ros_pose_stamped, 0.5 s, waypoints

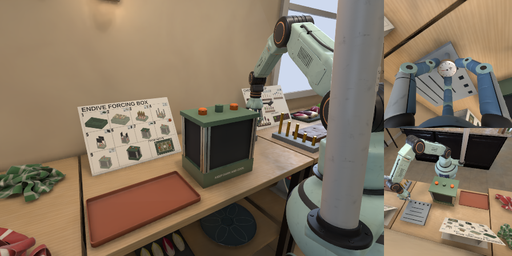R 507 -293 109, -1 0 -100, -48 88 1, 35, tips 0 -26 146, 21 12 146, -22 13 146. Base. Camera -175 555 449, 80 -50 -34, -54 -84 0
pose: {position: {x: 0.5074, y: -0.2925, z: 0.1086}, orientation: {x: 0.249, y: -0.968, z: -0.001, w: 0.006}}
gripper: {position: 0.0349}
thumb: {thumb_x: 0.0000, thumb_y: -0.0264, thumb_z: 0.1460}
index: {index_x: 0.0210, index_y: 0.0118, index_z: 0.1457}
middle: {middle_x: -0.0224, middle_y: 0.0128, middle_z: 0.1457}
base: {forward: 0.0000, left: 0.0000, turn_left: 0.000}

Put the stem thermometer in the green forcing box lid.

pose: {position: {x: 0.5076, y: -0.2926, z: 0.1649}, orientation: {x: 0.249, y: -0.968, z: -0.001, w: 0.006}}
gripper: {position: 0.0202}
thumb: {thumb_x: 0.0000, thumb_y: -0.0174, thumb_z: 0.1430}
index: {index_x: 0.0107, index_y: 0.0059, index_z: 0.1413}
middle: {middle_x: -0.0113, middle_y: 0.0060, middle_z: 0.1407}
base: {forward: 0.0001, left: 0.0001, turn_left: 0.000}
